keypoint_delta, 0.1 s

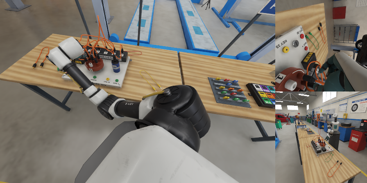R -347 403 513, 12 69 71, -99 4 13, 17, tips 15 24 124, 15 69 125, 7 44 74, -10 40 65, -21 39 59. Base. Head -52 55. Camera 580, 5 85 53, 100 -6 0

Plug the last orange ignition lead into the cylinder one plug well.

R486476496494525473502526470t500500500i500500500m500500500r500500501l500500500 B500500500
